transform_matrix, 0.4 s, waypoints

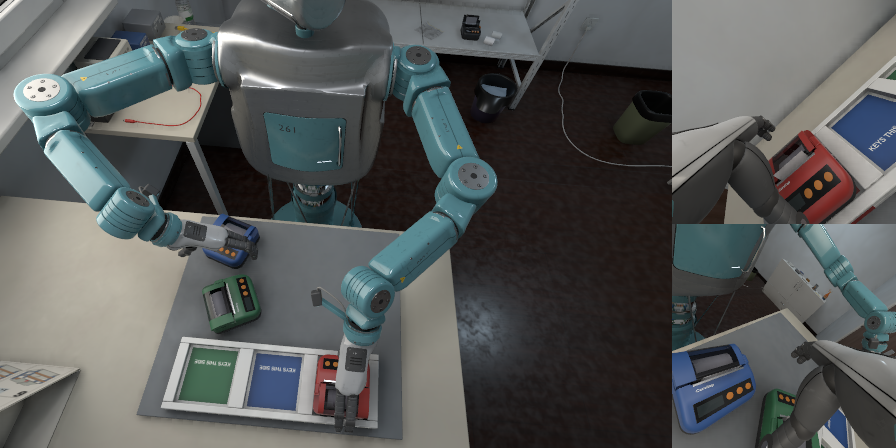R 457 -157 121, -1 2 -100, -10 99 2, 96, tips 15 -31 111, 21 125 112, 4 125 113. L 688 136 90, 4 -1 -100, -100 2 -4, 96, tips 15 29 114, 21 -128 108, 4 -123 114. Base. Camera 789 97 830, -52 0 -85, -7 100 4
right matrix: -0.995 -0.104 -0.009 0.457 -0.104 0.994 0.021 -0.157 0.007 0.022 -1.000 0.121; gripper: 0.096; thumb: 0.015 -0.031 0.111; index: 0.021 0.125 0.112; middle: 0.004 0.125 0.113
left matrix: -0.016 -0.999 0.040 0.688 -1.000 0.016 -0.013 0.136 0.012 -0.040 -0.999 0.090; gripper: 0.096; thumb: 0.015 0.029 0.114; index: 0.021 -0.128 0.108; middle: 0.004 -0.123 0.114
base: 0.000 0.000 0.000

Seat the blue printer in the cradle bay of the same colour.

right matrix: -0.739 -0.673 -0.026 0.412 -0.674 0.739 0.012 -0.166 0.011 0.027 -1.000 0.116; thumb: 0.015 -0.031 0.112; index: 0.021 0.124 0.112
left matrix: -0.014 -0.999 0.043 0.691 -1.000 0.013 -0.013 0.167 0.013 -0.044 -0.999 0.140; thumb: 0.015 0.028 0.113; index: 0.021 -0.122 0.114; middle: 0.004 -0.123 0.115
